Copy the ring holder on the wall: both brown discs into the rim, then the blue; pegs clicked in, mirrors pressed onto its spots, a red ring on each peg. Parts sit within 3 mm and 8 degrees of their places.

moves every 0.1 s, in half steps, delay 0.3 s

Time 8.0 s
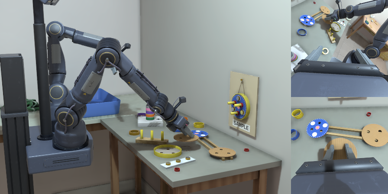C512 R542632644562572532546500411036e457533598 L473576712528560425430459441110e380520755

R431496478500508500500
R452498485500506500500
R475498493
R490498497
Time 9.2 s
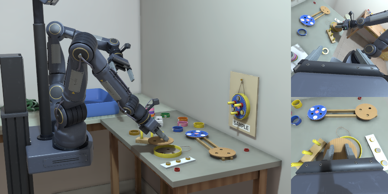C512 R521633634564572526538500407036e443532590 L473576712528560425430460441110e380520755

R502520496
R499522498e517514493
R497520500e517514496
R497518502
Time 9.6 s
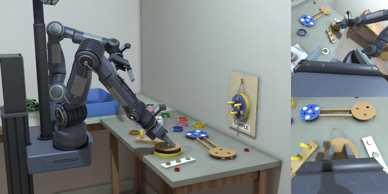C512 R526638631564572526538500407036e447535586 L473576712528560425430460441110e380520755

R497510500
R497504500
hold
hold
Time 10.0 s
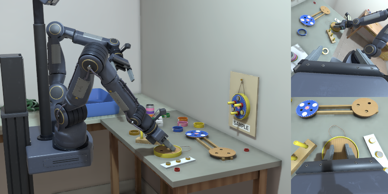C512 R526642631565572526537500407036e451539585 L473576712528560425430460441110e380521755

R498498501500500500510
R498498501500500500503
hold
hold
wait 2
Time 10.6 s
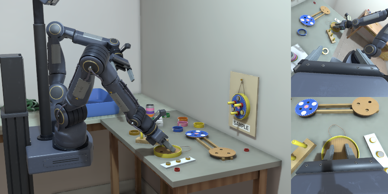C512 R526643631565572526538500407036e451539584 L473576712528560425430460441110e380521755

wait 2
R497490500
R498480501
R500462500
R509448499
